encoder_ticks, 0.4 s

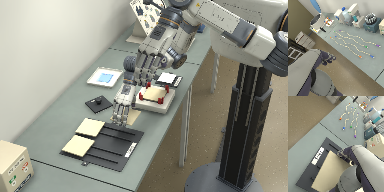R joints -6 21 6 117 33 -73 -14, 463 -282 111, 5 1 -100, 94 33 5, 96, tips 15 -12 123, 21 103 125, 4 101 125, -13 101 121, -28 97 106. L joints 99 10 -69 78 60 -98 60, 625 -14 517, 0 0 -100, -100 0 0, 96, tips 15 12 123, 21 -106 124, 4 -106 125, -13 -107 122, -28 -104 102. Torso joints 857. Base. Camera 1282 550 1051, -60 -54 -58, -66 75 -2
1980,2289,2118,3383,2423,1216,1883,96,15,-12,123,21,103,125,4,101,125,-13,101,121,-28,97,106,3179,2166,1266,2931,2729,933,2731,96,15,12,123,21,-106,124,4,-106,125,-13,-107,122,-28,-104,102,857,0,0,2048

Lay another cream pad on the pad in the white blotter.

1743,2294,2250,3526,2513,1263,1824,84,15,0,126,21,96,127,4,98,125,-12,99,122,-28,96,106,3179,2166,1265,2931,2729,933,2731,96,15,12,123,21,-106,124,4,-106,125,-13,-107,122,-28,-104,102,857,0,0,2048
